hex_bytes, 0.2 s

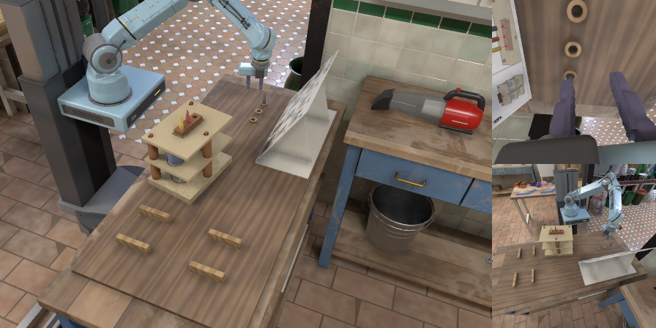R 84 902 1402, 1 100 -1, -100 1 6, 34. Base. Camera 1049, 3 68 73, 100 -4 0

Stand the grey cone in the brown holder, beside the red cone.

6376FF8F9800800800871800800800
